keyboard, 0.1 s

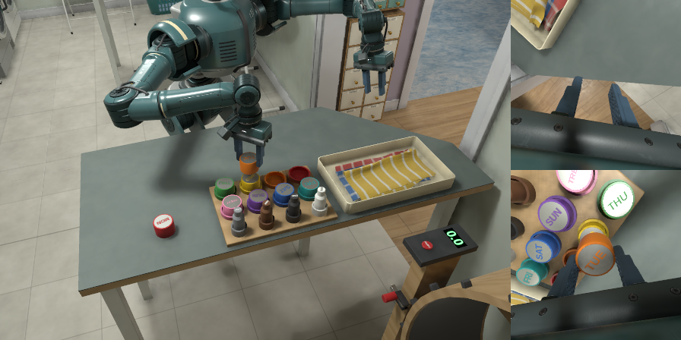R -32 708 831, -1 100 -1, -89 0 47, 50. L 357 678 1114, 18 97 -17, -70 25 67, 39. Base. Camera 822, -2 67 74, 100 2 0

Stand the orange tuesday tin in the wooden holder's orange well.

R> d15 f1 w3 x5
